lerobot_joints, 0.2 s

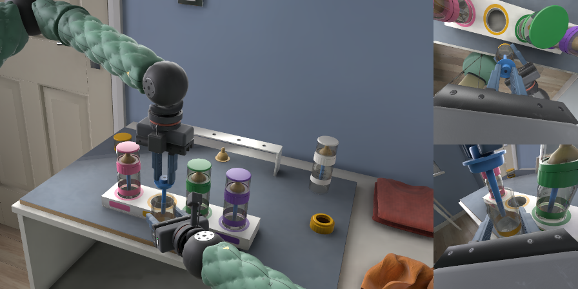R joints 86 56 -107 135 -16 -7 -89, 573 0 74, 27 94 -22, 96 -27 -1, 55. L joints 112 31 -99 123 -73 83 -67, 571 -4 183, 0 0 -100, 41 -91 0, 21. Torso joints 487. Base. Camera 63 -633 675, 65 61 -45, 71 -70 6
{"right_j1.pos": 86.4, "right_j2.pos": 55.6, "right_j3.pos": -107.3, "right_j4.pos": 135.1, "right_j5.pos": -16.1, "right_j6.pos": -7.3, "right_j7.pos": -88.5, "right_grip.pos": 50, "left_j1.pos": 111.8, "left_j2.pos": 31.4, "left_j3.pos": -98.6, "left_j4.pos": 123.1, "left_j5.pos": -73.1, "left_j6.pos": 82.5, "left_j7.pos": -66.6, "left_grip.pos": 19, "t1.pos": 486.8, "forward.pos": 0.0, "left.pos": 0.0, "turn_left.pos": 0.0}

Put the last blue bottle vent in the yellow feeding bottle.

{"right_j1.pos": 86.2, "right_j2.pos": 55.6, "right_j3.pos": -107.3, "right_j4.pos": 135.0, "right_j5.pos": -16.2, "right_j6.pos": -7.3, "right_j7.pos": -88.6, "right_grip.pos": 45, "left_j1.pos": 110.9, "left_j2.pos": 31.3, "left_j3.pos": -99.2, "left_j4.pos": 123.4, "left_j5.pos": -74.4, "left_j6.pos": 81.9, "left_j7.pos": -66.3, "left_grip.pos": 16, "t1.pos": 488.0, "forward.pos": 0.0, "left.pos": 0.0, "turn_left.pos": 0.0}
